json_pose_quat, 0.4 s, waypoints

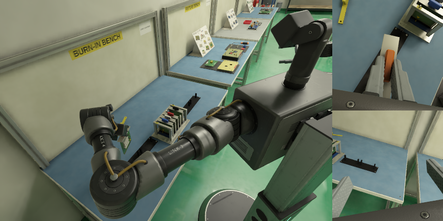R 426 -454 409, 71 67 -21, 69 -59 42, 110. L 363 571 274, 51 -35 -79, -58 -81 -1, 11. Base. Camera -250 579 842, 73 -28 -63, -40 -91 -6
{"right": {"position": [0.426, -0.454, 0.409], "rotation": [0.098, -0.640, -0.442, -0.620], "gripper": 0.110}, "left": {"position": [0.363, 0.571, 0.274], "rotation": [0.094, 0.900, -0.289, 0.311], "gripper": 0.011}, "base": [0.000, 0.000, 0.000]}

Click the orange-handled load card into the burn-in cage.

{"right": {"position": [0.426, -0.455, 0.409]}, "left": {"position": [0.442, 0.427, 0.274], "rotation": [0.015, 0.943, -0.054, 0.329], "gripper": 0.000}}
